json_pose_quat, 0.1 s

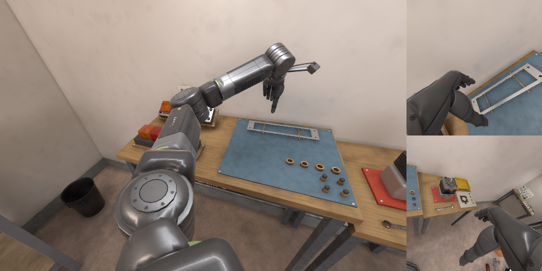R 434 -58 337, 0 0 -100, 100 0 0, 96, tips 15 -12 123, 21 106 124, 4 106 125, -13 107 122, -28 104 102. L 543 570 150, 0 -1 -100, -68 -74 1, 90, tips 15 7 124, 21 -96 127, 4 -100 125, -12 -100 121, -27 -97 106. Base. Head 69 36. Camera 66 84 484, 25 76 -61, 93 -36 -8
{"right": {"position": [0.434, -0.058, 0.337], "rotation": [0.000, 0.708, 0.707, -0.002], "gripper": 0.096, "thumb": [0.015, -0.012, 0.123], "index": [0.021, 0.106, 0.124], "middle": [0.004, 0.106, 0.125], "ring": [-0.013, 0.107, 0.122], "little": [-0.028, 0.104, 0.102]}, "left": {"position": [0.543, 0.570, 0.150], "rotation": [0.003, 0.932, -0.362, -0.001], "gripper": 0.090, "thumb": [0.015, 0.007, 0.124], "index": [0.021, -0.096, 0.127], "middle": [0.004, -0.100, 0.125], "ring": [-0.012, -0.100, 0.121], "little": [-0.027, -0.097, 0.106]}, "base": [0.000, 0.000, 0.000], "head": [1.201, 0.621]}

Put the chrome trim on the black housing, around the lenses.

{"right": {"position": [0.433, -0.057, 0.337], "rotation": [0.001, 0.707, 0.707, -0.001]}, "left": {"position": [0.590, 0.559, 0.119], "rotation": [0.000, 0.932, -0.362, 0.002], "gripper": 0.091, "thumb": [0.015, 0.006, 0.124], "index": [0.021, -0.100, 0.125], "middle": [0.004, -0.101, 0.125], "little": [-0.028, -0.101, 0.104]}}
